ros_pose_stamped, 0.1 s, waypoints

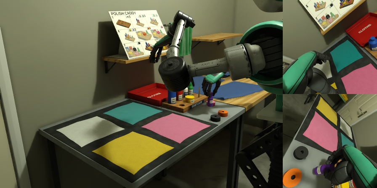R 421 -197 918, 16 -6 -98, 35 94 0, 15, tips 15 32 124, 22 61 125, 4 62 125, -13 56 122, -28 59 110. L 522 85 1137, 0 0 -100, -100 0 0, 96, tips 15 12 123, 21 -106 124, 4 -106 125, -12 -107 122, -28 -104 102. Base. Camera -217 1057 1365, 65 -70 -30, -74 -67 -3
right_pose: {position: {x: 0.4205, y: -0.1969, z: 0.9180}, orientation: {x: 0.176, y: 0.981, z: -0.014, w: 0.086}}
right_gripper: {position: 0.0150}
right_thumb: {thumb_x: 0.0151, thumb_y: 0.0318, thumb_z: 0.1239}
right_index: {index_x: 0.0215, index_y: 0.0612, index_z: 0.1253}
right_middle: {middle_x: 0.0037, middle_y: 0.0625, middle_z: 0.1253}
right_ring: {ring_x: -0.0126, ring_y: 0.0563, ring_z: 0.1218}
right_little: {little_x: -0.0278, little_y: 0.0588, little_z: 0.1095}
left_pose: {position: {x: 0.5216, y: 0.0849, z: 1.1366}, orientation: {x: -0.707, y: 0.707, z: -0.002, w: 0.001}}
left_gripper: {position: 0.0960}
left_thumb: {thumb_x: 0.0151, thumb_y: 0.0120, thumb_z: 0.1231}
left_index: {index_x: 0.0211, index_y: -0.1057, index_z: 0.1242}
left_middle: {middle_x: 0.0040, middle_y: -0.1062, middle_z: 0.1253}
left_ring: {ring_x: -0.0125, ring_y: -0.1069, ring_z: 0.1216}
left_little: {little_x: -0.0281, little_y: -0.1044, little_z: 0.1022}
base: {forward: 0.0000, left: 0.0000, turn_left: 0.000}

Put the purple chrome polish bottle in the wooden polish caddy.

right_pose: {position: {x: 0.4662, y: -0.1855, z: 0.9271}, orientation: {x: 0.128, y: 0.988, z: -0.010, w: 0.087}}
right_gripper: {position: 0.0011}
right_thumb: {thumb_x: 0.0161, thumb_y: 0.0455, thumb_z: 0.1198}
right_index: {index_x: 0.0203, index_y: 0.0540, index_z: 0.1235}
right_middle: {middle_x: 0.0043, middle_y: 0.0579, middle_z: 0.1235}
right_ring: {ring_x: -0.0126, ring_y: 0.0571, ring_z: 0.1218}
right_little: {little_x: -0.0277, little_y: 0.0597, little_z: 0.1096}
left_pose: {position: {x: 0.5214, y: 0.0846, z: 1.1368}, orientation: {x: -0.707, y: 0.707, z: 0.000, w: 0.000}}
base: {forward: 0.0003, left: -0.0004, turn_left: 0.001}
